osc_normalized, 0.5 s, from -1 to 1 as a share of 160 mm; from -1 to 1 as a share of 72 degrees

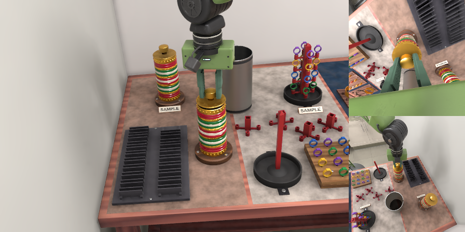R 926 -44 1026, 0 -1 -100, 90 44 0, 29. Base. Camera 464 584 1515, 56 -60 -57, -77 -63 -10

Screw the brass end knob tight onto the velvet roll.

[-0.002, -0.001, -0.001, 0.005, 0.003, -0.602, 0.70, 0.000, 0.000, 0.000]
